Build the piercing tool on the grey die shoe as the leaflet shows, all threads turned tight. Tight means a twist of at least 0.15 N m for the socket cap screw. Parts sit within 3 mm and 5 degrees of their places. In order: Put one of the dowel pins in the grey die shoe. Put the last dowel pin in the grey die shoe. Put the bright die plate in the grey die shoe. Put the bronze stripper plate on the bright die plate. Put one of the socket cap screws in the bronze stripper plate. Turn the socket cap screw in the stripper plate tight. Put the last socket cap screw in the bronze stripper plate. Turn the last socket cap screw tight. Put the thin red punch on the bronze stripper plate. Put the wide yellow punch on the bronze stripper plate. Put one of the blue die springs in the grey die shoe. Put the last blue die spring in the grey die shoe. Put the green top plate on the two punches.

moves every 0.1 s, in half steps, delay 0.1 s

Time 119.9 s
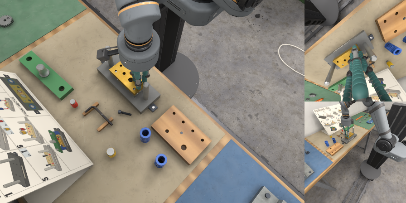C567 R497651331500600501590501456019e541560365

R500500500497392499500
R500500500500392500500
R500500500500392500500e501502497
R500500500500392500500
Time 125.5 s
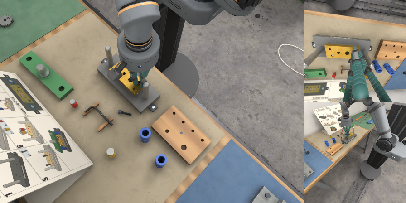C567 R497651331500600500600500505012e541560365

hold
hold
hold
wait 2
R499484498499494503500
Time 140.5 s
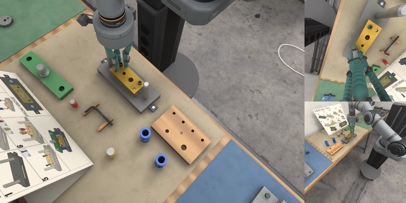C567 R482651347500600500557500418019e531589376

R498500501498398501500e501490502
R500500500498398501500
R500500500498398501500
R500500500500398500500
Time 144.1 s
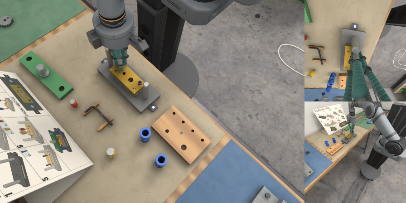C567 R482651347500600500510500599011e533580376

R500500500500610500500
R500500500500608500500
R500500500500608500500
R500500500502610499500e498516501
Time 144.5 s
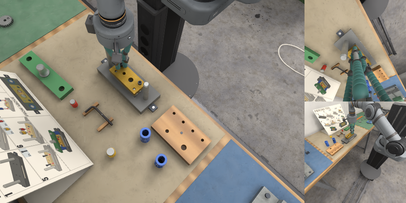C567 R482651347500600500580500560011e532583376

R500500500502610499500
R500500500502608499500
R500500500501608502500
R500500500501610502500e499524503
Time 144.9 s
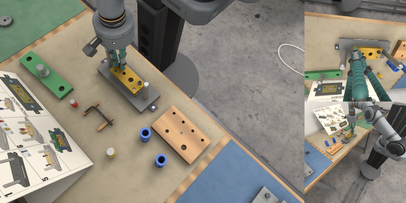C567 R482651347500600500598500482011e532586376

R500500500502610499500
R500500500502610499500
R500500500502608499500
R500500500500608500500
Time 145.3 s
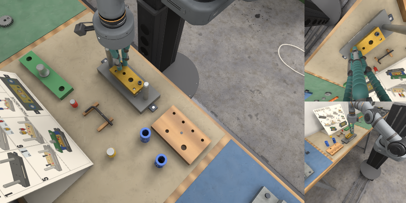C567 R482651347500600500553500415011e531591376

R500500500500602500500
R499500498500564500500
hold
hold
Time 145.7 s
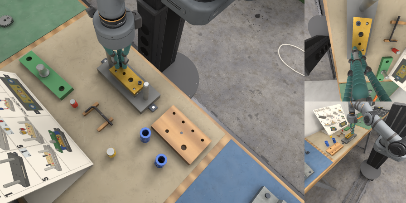C567 R482652347500600500497500400011e530593376

R499500498500500500500
hold
hold
R499500498500502500510e497508497
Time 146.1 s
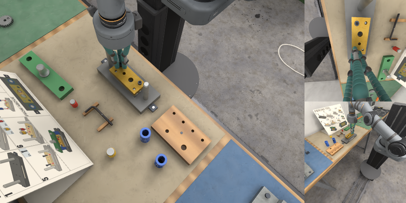C567 R482652347500600500496500400011e530593376

R499500498500504500507e494512496
R499500498500496500500
R500500500500480500500
R501500502500446500500
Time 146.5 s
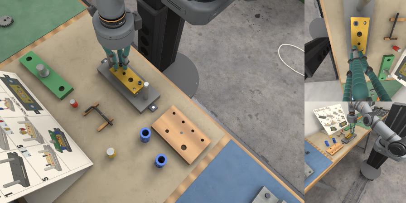C567 R481652347500600500498500400019e530594376

R500500500500414500500
R500500500500400500500
R500498500498398501500
R501500502498400501500
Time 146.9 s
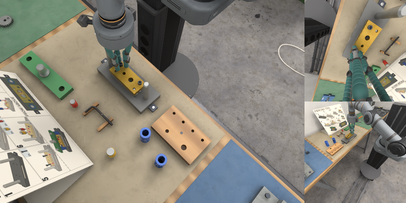C567 R482652347500600500557500418019e531589376

R500500500498400501500
R497500499500398500500e501490497
R498500501500398500500
R500500500500398500500
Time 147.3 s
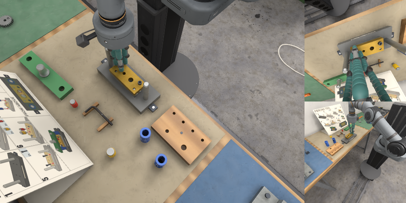C567 R481652347500600500598500481019e531586376

R502498499498398501500
R500500500498398501500
R500500500500398500500
R500500500500398500500e502494499
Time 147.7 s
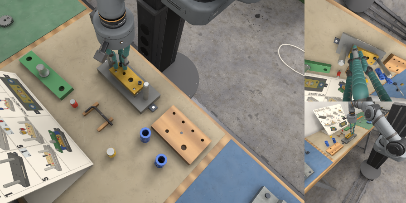C567 R481651347500600500584500555019e532582376

R500500500498398501500
R501500502498398501500
R500498500500398500500
R499500498500398500500
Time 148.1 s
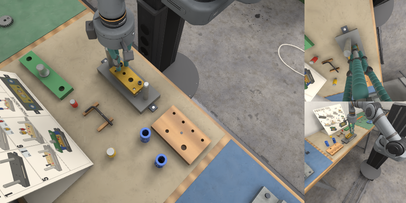C567 R482651347500600500522500598019e533580376

R499500498500398500500e499492496
R500500500500398500500
R501500502500398500500
R500500500500398500500
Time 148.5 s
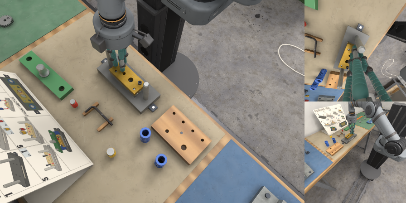C567 R482651347500600500447500585019e533577375

R500500500500398500500e499496498
R500500500499398498500
R501500502500398500497
R500500500500398500500
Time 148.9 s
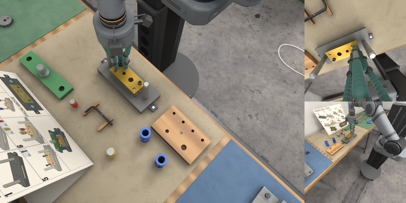C567 R481651347500600500403500524019e533576375

R500498500500406500481
R498500501500444500500e497500499
R500500500500486500500
R500502500500510500500
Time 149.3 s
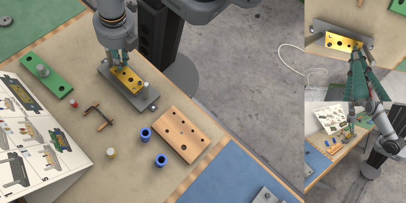C567 R482651347500600500404500471012e533575375

R500502500500524500500
R500502500500558500500
R500502500500592500500
R500502500500606500500e499516504
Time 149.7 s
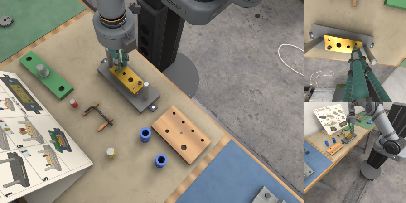C567 R482651347500600500400500503011e533575375

R500502500500608500500
R500502500500608500500
R500502500502610499500
R500502500502610499500
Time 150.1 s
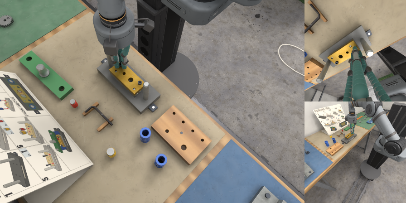C567 R482651347500600500434500575011e533578375

R500502500500610500500e499516504
R500502500500608500500
R500502500500608500500
R500502500500610500500
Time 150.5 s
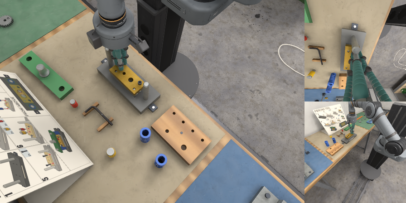C567 R482651347500600500510500599011e533580376

R500502500502610499500e498518501
R500502500502610499500
R500502500500608500500
R500502500500608500500
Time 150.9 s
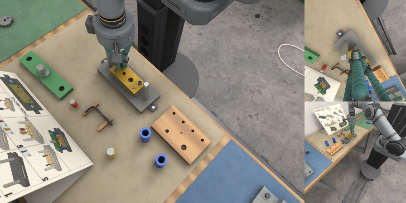C567 R482652347500600500580500560011e532583376

R500500500502610499500e498522501
R500500500502610499500
R500500500502608499500
R500500500501608502500
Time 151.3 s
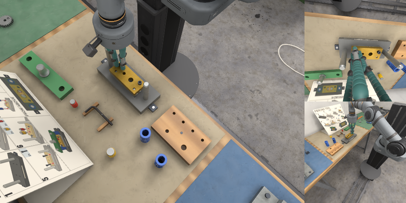C567 R482652347500600500598500482011e531587376

R500500500503610501500
R500500500502610499500
R500500500500610500500e491524497
R500500500500608500500
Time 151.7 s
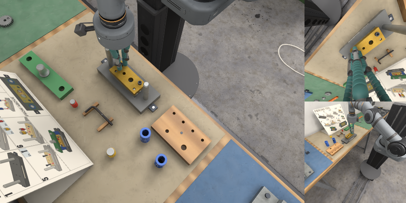C567 R482652347500600500553500415011e531591376

R500500500500600500500
R500500500500564500500
hold
hold
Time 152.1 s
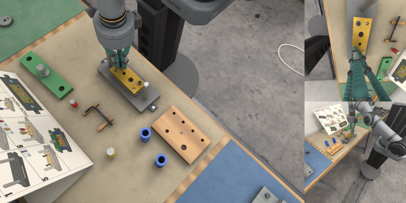C567 R482652347500600500497500400011e530594376

R500500500500500500500
hold
R500500500500500500510
R500500500500504500507
R500500500500506500500
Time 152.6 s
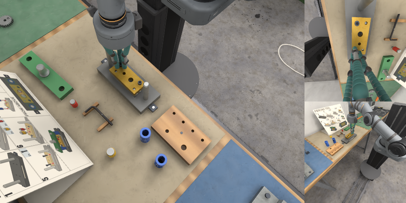C567 R482652347500600500495500400016e530594376

R500500500500498500500
R500498500500480500500
R500498500500446500500e499492498
R500500500500416500500
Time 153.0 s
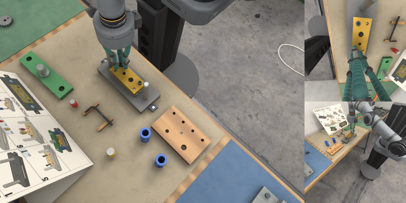C567 R482651347500600500514500401019e530593376

R499500498500402500500
R499498498500398500500
R500500500498398501500
R500500500498398501500
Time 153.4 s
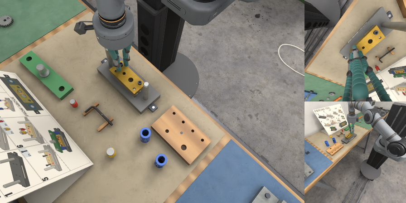C567 R481651347500600500578500437019e531588376

R501500502500398500500e504486501
R500500500500398500500
R499500498498398501500
R500498500498398501500
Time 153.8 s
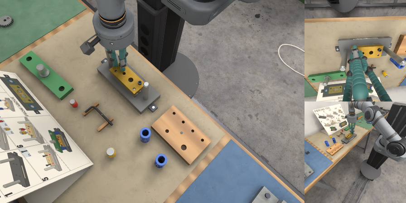C567 R481651347500600500600500510019e532585376

R501500502500398500500e502490499
R500500500500398500500
R499500498500398500500
R500500500500398500500
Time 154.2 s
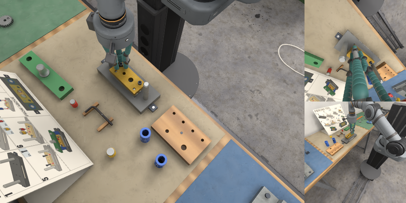C567 R482651347500600500564500576019e532582376

R500500500498398501500e501494502
R500500500497398499500
R498500501500398500500
R498500501500398500500
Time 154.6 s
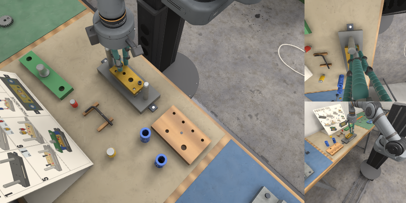C567 R481651347500600500493500600019e533580376

R502500499500398500500
R501500502500398500500e499494498
R500498500500398500500
R500500500500398500500
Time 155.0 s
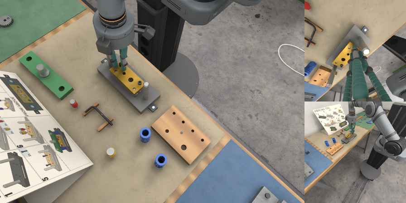C567 R481651347500600500425500566019e533577375

R500500500500398500500
R500500500499398498497e499494498
R499500498499398498500
R500500500500406500482
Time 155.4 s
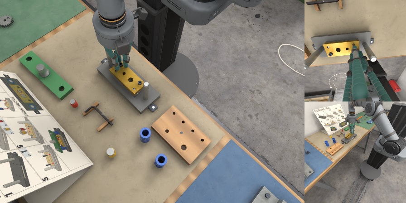C567 R481651347500600500400500495016e533575375

R500500500500444500500
R500500500500486500500
R500500500500510500500
R500500500500524500500
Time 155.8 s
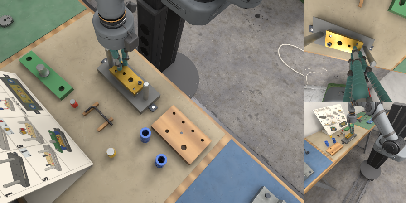C567 R482652347500600500403500474012e533575374

R500500500500558500500e499510503
R500500500500592500500
R500500500500606500500
R500500500500608500500e499512504
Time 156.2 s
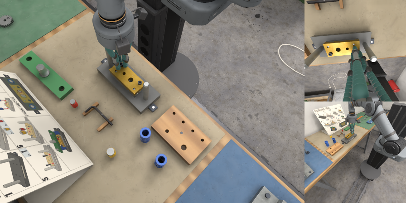C567 R482652347500600500406500533012e533576375

R500500500500608500500
R500500500500610500500
R500500500502610499500
R500500500502608499500e498514501
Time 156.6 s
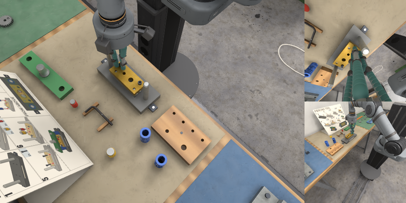C567 R482652347500600500460500592012e533578375

R500500500502608499500
R500500500501610502500
R500500500501610502500
R500500500500610500500e496516501
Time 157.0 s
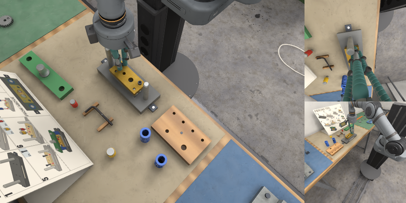C567 R482652347500600500540500592012e533581376

R500500500500610500500
R500500500502608499500
R500500500502608499500
R500500500500610500500e497520503
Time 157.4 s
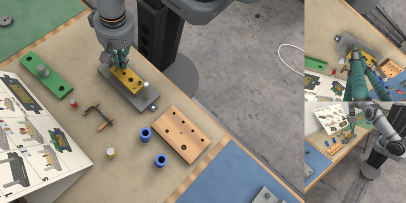C567 R482652347500600500595500533012e532584376

R500500500500610500500
R500500500500608500500
R499500498502608499500
R499500498502610499500
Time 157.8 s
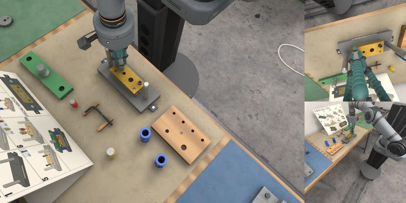C567 R482652347500600500593500462012e532587377

R500500500502610499500e498524501
R500500500501608502500
R500500500500608500500
R500500500500602500500
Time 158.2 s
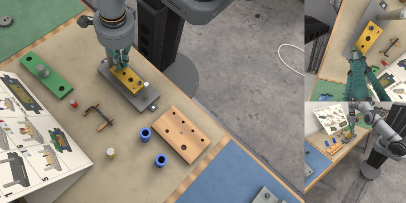C567 R482652347500600500525500403012e531592376

R500500500500564500500
R500500500500522500500
hold
hold
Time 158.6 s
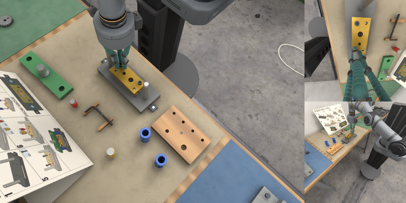C567 R482652347500600500497500400012e530594376

R500500500500504500510
R500498500500506500507e494506496
R500498500500498500500e494504496
R500498500500480500500e500498500
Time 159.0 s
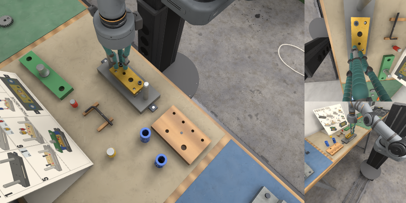C567 R482652347500600500495500400019e530594376

R500498500500446500500
R500500500500416500500
R500502500500402500500
R499500498500398500500
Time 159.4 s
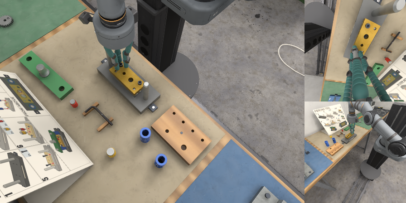C567 R482652347500600500548500413019e531591376

R500500500500398500500
R500498500498398501500e503488503
R498500501498398501500
R500498500498398501500
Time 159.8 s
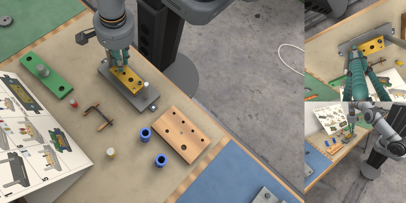C567 R481651347500600500596500471019e532587376

R500500500500398500500
R500500500500398500500
R500500500500398500500
R500500500500398500500e501488497
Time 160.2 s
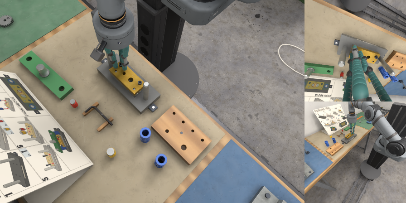C567 R481651347500600500593500538019e532584376

R500500500500398500500
R500500500498398501500
R500498500497398499500e498492501
R500500500500398500500
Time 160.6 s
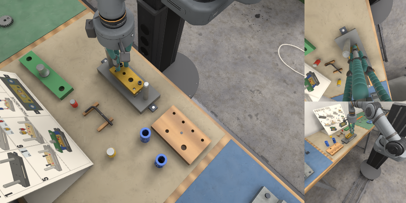C567 R482651347500600500531500595019e533581376

R500500500500398500500
R500500500500398500500
R500500500500398500500
R500500500500398500500e499498498
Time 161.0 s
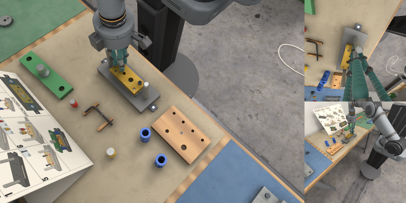C567 R482652347500600500456500590019e533578375

R500498500500398500500
R500500500500398500500
R500500500499398498500
R500500500499398498497
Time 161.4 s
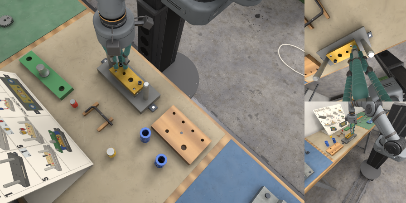C567 R482651347500600500406500533019e533576375

R500500500498398501500
R500500500498406501481e500496500
R500500500500444500500
R500500500500486500500
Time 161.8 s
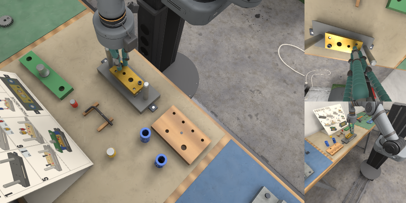C567 R482651347500600500404500472013e533575375

R500500500500510500500
R500502500500524500500
R500502500502558499500
R500502500502592499500e498512501
